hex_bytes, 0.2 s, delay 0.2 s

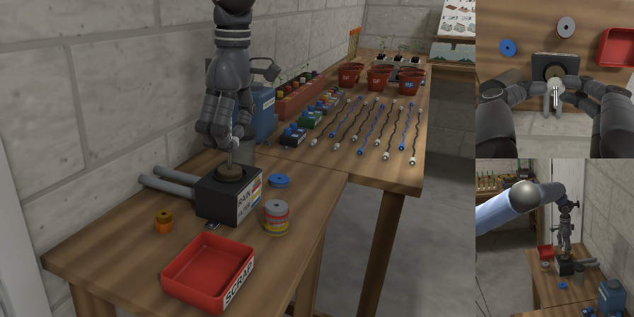R -10 257 613, -1 100 0, -46 0 -89, 21, tips 0 -23 158, 15 21 159, -15 19 160. Camera 398, 1 42 91, 100 -2 0

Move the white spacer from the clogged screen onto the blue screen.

8377026EB7F7810756F6C8008008008007F2800800800800
